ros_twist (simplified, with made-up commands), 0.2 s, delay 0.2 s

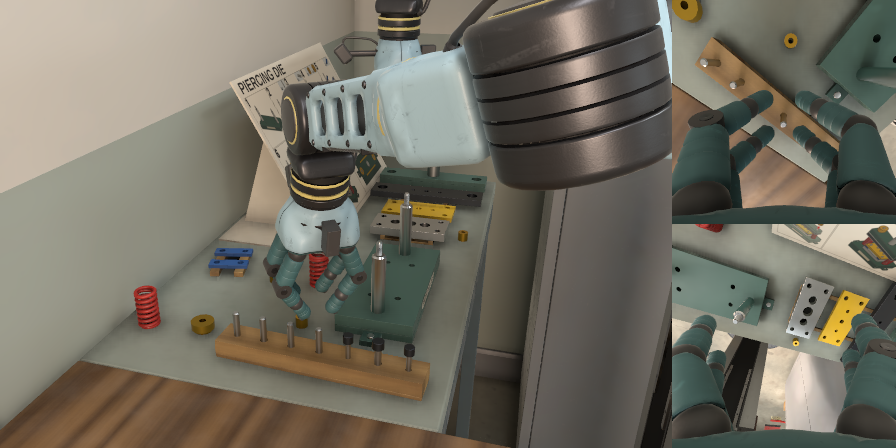R 361 -67 1017, 0 0 -100, 32 -95 0, 112, tips 19 -66 131, 19 66 131, -19 66 131, -19 -66 131. L 382 253 908, 12 -16 -98, -79 -61 0, 18, tips 19 17 131, 19 -17 131, -19 -17 131, -19 17 131. Base. Camera 166 850 1273, 28 -87 -40, -95 -30 -1

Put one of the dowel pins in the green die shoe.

right_twist: {linear: {x: 0.000, y: 0.000, z: 0.000}, angular: {x: 0.00, y: 0.00, z: 0.00}}
right_gripper: {position: 0.112}
right_thumb: {thumb_x: 0.000, thumb_y: 0.000, thumb_z: 0.000}
right_index: {index_x: 0.000, index_y: 0.000, index_z: 0.000}
right_middle: {middle_x: 0.000, middle_y: 0.000, middle_z: 0.000}
right_ring: {ring_x: 0.000, ring_y: 0.000, ring_z: 0.000}
left_twist: {linear: {x: 0.004, y: 0.002, z: -0.037}, angular: {x: 0.00, y: 0.00, z: 0.00}}
left_gripper: {position: 0.018}
left_thumb: {thumb_x: 0.000, thumb_y: 0.000, thumb_z: 0.000}
left_index: {index_x: 0.000, index_y: 0.000, index_z: 0.000}
left_middle: {middle_x: 0.000, middle_y: 0.000, middle_z: 0.000}
left_ring: {ring_x: 0.000, ring_y: 0.000, ring_z: 0.000}
cmd_vel: {linear: {x: 0.000, y: 0.000}, angular: {z: 0.00}}
